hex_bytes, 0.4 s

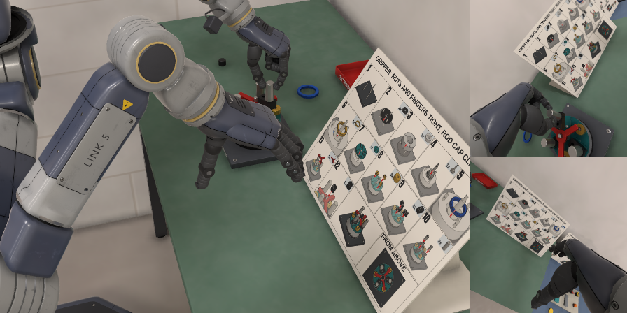R 3 538 619, 0 100 0, 96 0 28, 96, tips 15 -12 123, 21 106 124, 4 106 125, -13 107 122, -28 104 102. L 56 699 1077, 3 100 -1, -97 3 24, 4, tips 15 -33 124, 16 -61 125, 6 -44 64, -10 -41 57, -22 -41 52. Base. Camera 865, -1 64 77, 100 2 0

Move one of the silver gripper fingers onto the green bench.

80080080080080080000080080080080080080080080080080080080080080080065BA3A6E981780C937FFF8008008008008008008017F27ED8027F37F07FC7F47F8800800800
